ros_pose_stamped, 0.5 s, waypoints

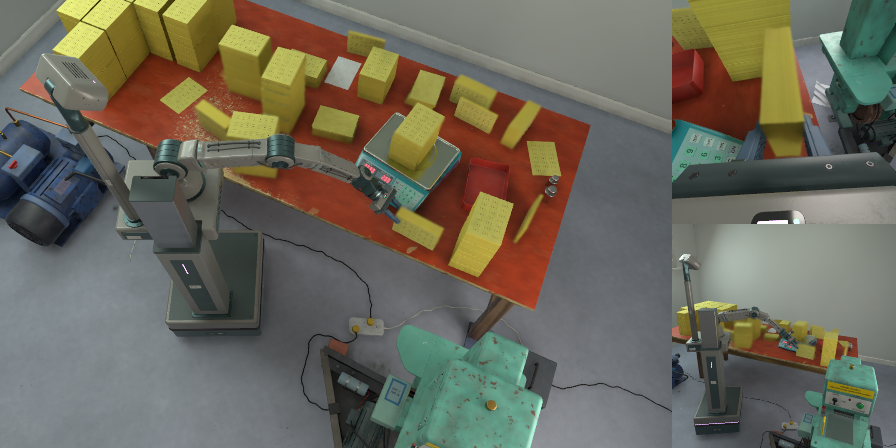R -20 -813 130, -43 -71 -56, -85 52 0, 42. Base. Camera -993 -492 1940, 46 -4 -89, -2 -100 3
pose: {position: {x: -0.0200, y: -0.8133, z: 0.1303}, orientation: {x: 0.432, y: -0.772, z: 0.229, w: 0.406}}
gripper: {position: 0.0417}
base: {forward: 0.0000, left: 0.0000, turn_left: 0.000}

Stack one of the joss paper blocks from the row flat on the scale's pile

pose: {position: {x: 0.0537, y: -0.7995, z: 0.2969}, orientation: {x: 0.592, y: -0.570, z: 0.196, w: 0.535}}
gripper: {position: 0.0271}
